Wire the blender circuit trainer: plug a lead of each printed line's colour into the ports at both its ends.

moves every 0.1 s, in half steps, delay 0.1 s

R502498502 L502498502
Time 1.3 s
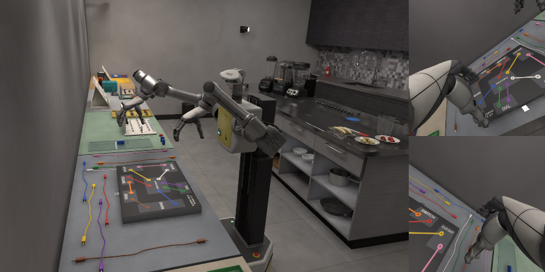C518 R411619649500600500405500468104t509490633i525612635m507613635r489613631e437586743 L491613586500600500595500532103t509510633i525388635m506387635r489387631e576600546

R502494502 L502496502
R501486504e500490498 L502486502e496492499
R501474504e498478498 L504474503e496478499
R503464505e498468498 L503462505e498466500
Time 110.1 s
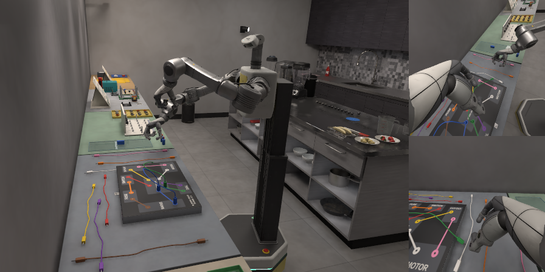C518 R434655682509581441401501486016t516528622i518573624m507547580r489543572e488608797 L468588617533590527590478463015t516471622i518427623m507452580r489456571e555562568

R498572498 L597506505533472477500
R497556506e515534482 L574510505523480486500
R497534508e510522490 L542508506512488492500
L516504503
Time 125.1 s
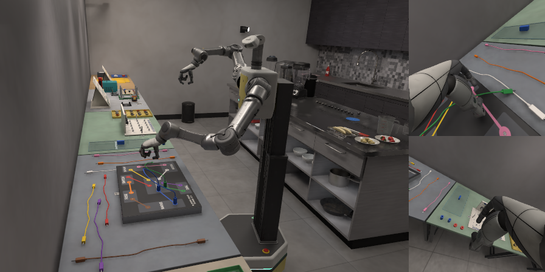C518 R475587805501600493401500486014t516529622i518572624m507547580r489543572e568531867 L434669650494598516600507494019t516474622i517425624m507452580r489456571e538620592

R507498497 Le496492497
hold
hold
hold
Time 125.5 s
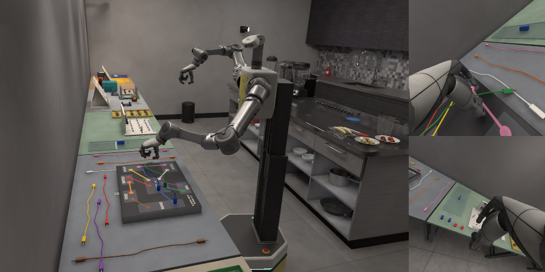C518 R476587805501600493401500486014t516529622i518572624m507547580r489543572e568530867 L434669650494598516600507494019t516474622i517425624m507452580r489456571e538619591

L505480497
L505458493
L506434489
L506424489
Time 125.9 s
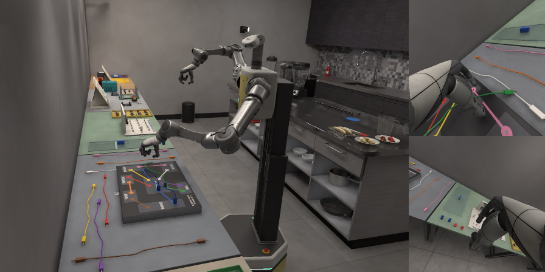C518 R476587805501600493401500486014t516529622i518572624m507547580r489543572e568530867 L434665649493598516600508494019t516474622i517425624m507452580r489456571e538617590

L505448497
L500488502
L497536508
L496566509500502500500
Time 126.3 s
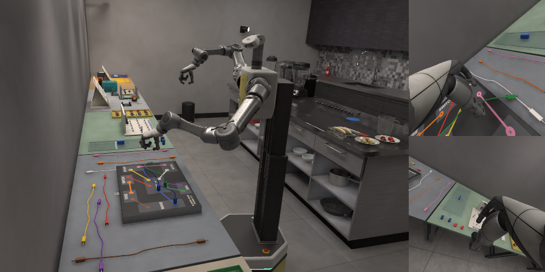C518 R476587805501600493401500486014t516529622i518572624m507547580r489543572e568530867 L435656648493598516600508494019t516474622i517425624m507452580r489456571e537612587

L501568508
L502548502
R504498499 L504526499
hold
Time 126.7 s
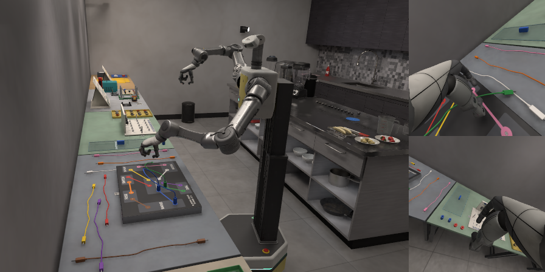C518 R476587805501600493401500486014t516529622i518572624m507547580r489543572e568530867 L434668650494598516600507493019t516474622i517425624m507452580r489456571e538619591

hold
hold
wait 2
L500498500
hold
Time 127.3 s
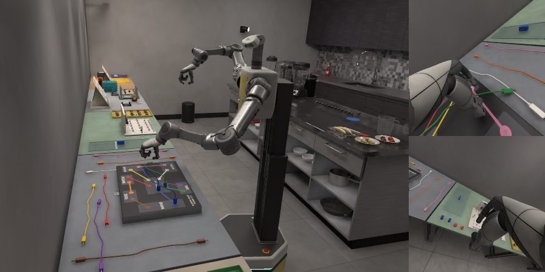C518 R476587805501600493401500486014t516529622i518572624m507547580r489543572e568530867 L434670650494598516600507493019t516474622i517425624m507452580r489456571e538620592

hold
hold
L504492511
L506484525
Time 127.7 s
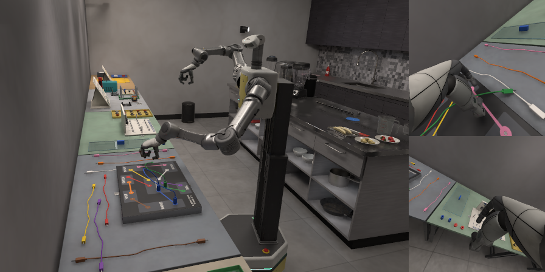C518 R476587805501600493401500486014t516529622i518572624m507547580r489543572e568530867 L434669650494598516600507493019t516474622i517425624m507452580r489456571e538620592

L508482544e483502513
L509488550
L508496544502502500500
L506500532
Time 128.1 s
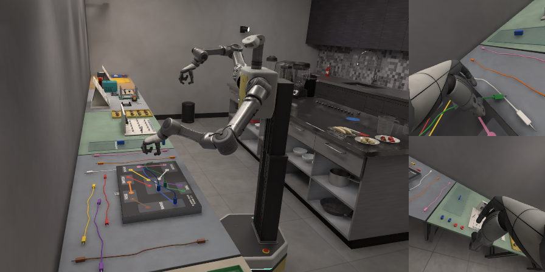C518 R476587805501600493401500486014t516529622i518572624m507547580r489543572e568530867 L435667659494598516599508493019t516474622i517425624m507452580r489456571e535620594

L507502519
L504502511
L503500505
hold
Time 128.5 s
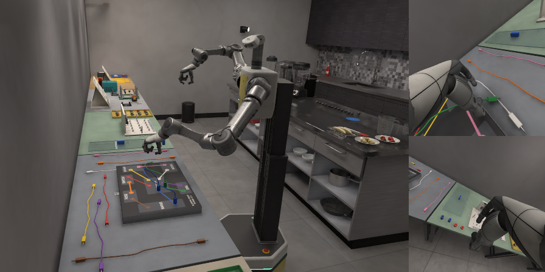C518 R476587805501600493401500486014t516529622i518572624m507547580r489543572e568530867 L436667663494598517599508493019t516474622i517425624m507452580r489456571e534623597

L502498498
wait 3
L502498502
L501500506
L500506510
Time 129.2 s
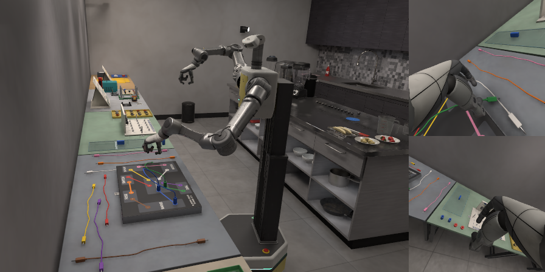C518 R476587805501600493401500486014t516529622i518572624m507547580r489543572e568530867 L436667664494598517599508493019t516474622i517425624m507452580r489456571e534623597

L500514512
L500530512
L500542510
L501550506
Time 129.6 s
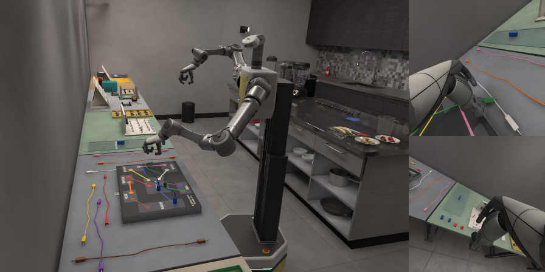C518 R476587805501600493401500486014t516529622i518572624m507547580r489543572e568530867 L435671666494598517599507493019t516474622i517425624m507452580r489456571e533625600

L501552504
L502544500
L502534498
L502524498
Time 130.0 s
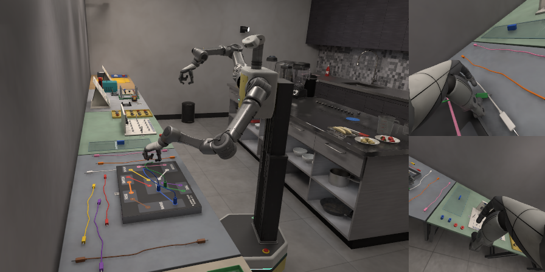C518 R476587805501600493401500486014t516529622i518572624m507547580r489543572e568530867 L435681667494598517599507493019t516474622i517425624m507452580r489456571e535630604

L502516498
hold
hold
hold
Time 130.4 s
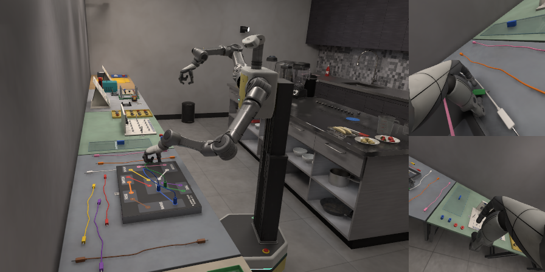C518 R476587805501600493401500486014t516529622i518572624m507547580r489543572e568530867 L435686667494598517599508493019t516474622i517425624m507452580r489456571e536632605

L502502498t500498500i500502500
L502504498t501495500i501505500
hold
Lt501495500i501505500
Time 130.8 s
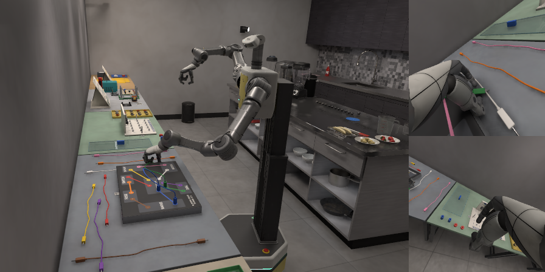C518 R476587805501600493401500486014t516529622i518572624m507547580r489543572e568530867 L435686667494598517599508493015t516471622i518428624m507452580r489456571e536632605

Lt501495500i500505500
Lt501495500i500505500
Lt501495500i500505500
Lt501495500i501505500
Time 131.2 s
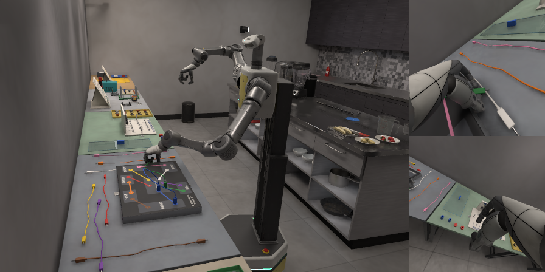C518 R476587805501600493401500486014t516529622i518572624m507547580r489543572e568530867 L435686667494598517599508493006t517465622i518433624m507452580r489456571e536632605

Lt501495500i501505500
Lt500499500i500501500
Lt501487495i502514493m500501499r500500499
Lt503474488i505526484m500500496r500500497
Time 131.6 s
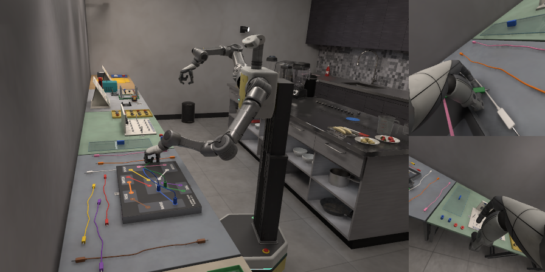C518 R476587805501600493401500486014t516529622i518572624m507547580r489543572e568530867 L435686667494598517599508493002t517462622i519435625m507453580r489456571e536632605

Lt505466481i508532476
Lt504468482i507531477m500500497r500500497
L502500498t504468483m500500497r500500497
Lt504468483m500500497r500500497
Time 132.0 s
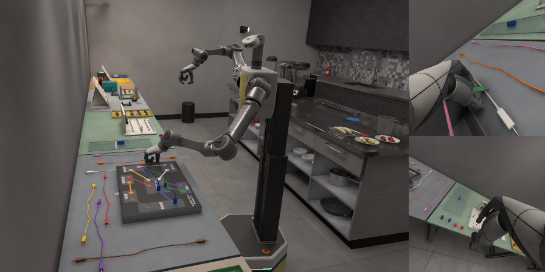C518 R476587805501600493401500486014t516529622i518572624m507547580r489543572e568530867 L435686667494598517599508493000t518460621i519437623m507453576r489456568e536632605

Lt504468483m500500497r500500497
Lt504469483m500500497r500499497
Lt504469483i507531478m500500497r500499497
L503488496t504469483m500500497r500499497
L505468493t504469483m500500497r500499497
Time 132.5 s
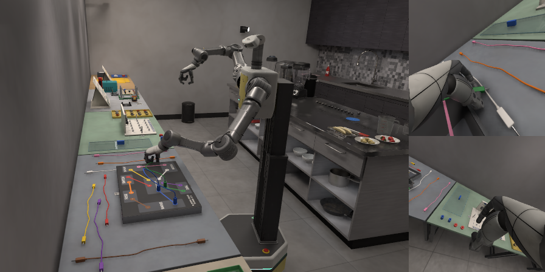C518 R476587805501600493401500486014t516529622i518572624m507547580r489543572e568530867 L435686667494598517599508493000t518460621i519437623m507453571r489455563e536633605

L509440485498502500500t504469483m500499498e490464468
L514414476494510501500t504469483m500499498r500499498
L521396465486522501500t504469483
L528388456477536504500t504469483
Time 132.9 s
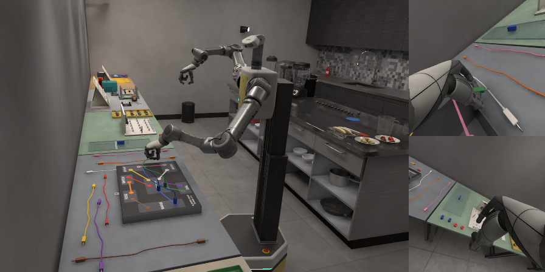C518 R476587805501600493401500486014t516529622i518572624m507547580r489543572e568530867 L437675665494599515599508490000t518460621i519437623m507452568r489454560e535626599

L537396444472544507500t504469483
L545416431472550511500t504469483
L553444418471552513500t504469483
L559474411471554517500t504469483
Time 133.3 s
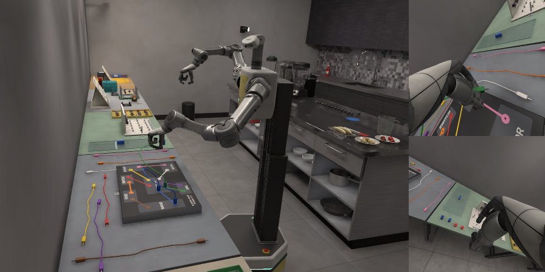C518 R476587805501600493401500486014t516529622i518572624m507547580r489543572e568530867 L443655653490599498591509460000t518460621i519437623m507452568r489454560e537605583

L559496407472554521500t504469483
L559504409475552524500t504469483
L557506409479552525500t504469483
L557506409481552527500t504469483
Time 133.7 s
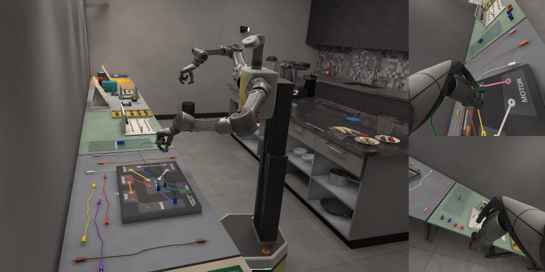C518 R476587804501600493401500486014t516529622i518572624m507547580r489543572e568530867 L455652634471595486568509427000t518460621i519437623m507452568r489454560e554588570

L554506414485550528500t504469483
L548508423488544524500t504469483
L541504430492536523500t504469483
L536504437494530519500t504469483e497426504
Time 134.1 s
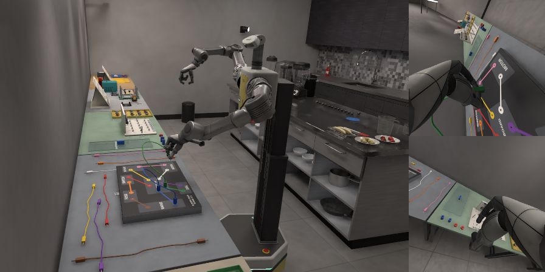C518 R476587804501600493401500486014t516529622i518572624m507547580r489543572e568531867 L464653616448585489535509407000t518460621i519437623m507452568r489454560e566569565

L538504436496530520500t504469483
L546506427498536522500t504469483
L554510412500540524500t504469483
L561514401499542526500t504469483
